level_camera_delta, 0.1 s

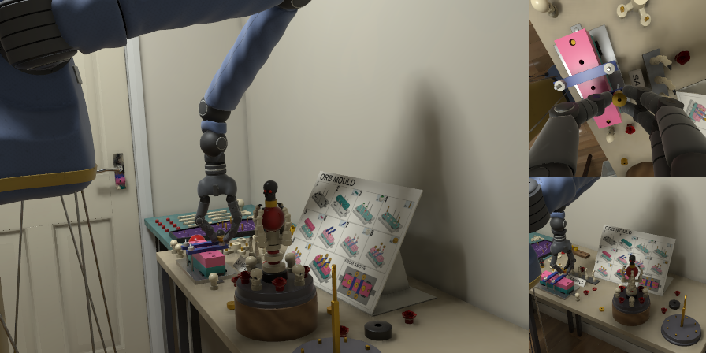R -146 401 1561, 1 100 0, 100 -1 0, 14, tips 0 -19 176, 15 17 178, -15 17 178. Base. Camera 505, -1 15 99, 100 5 0

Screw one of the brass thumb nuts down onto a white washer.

R500500502499549499486t500511496i500494498m500492497 B500500500
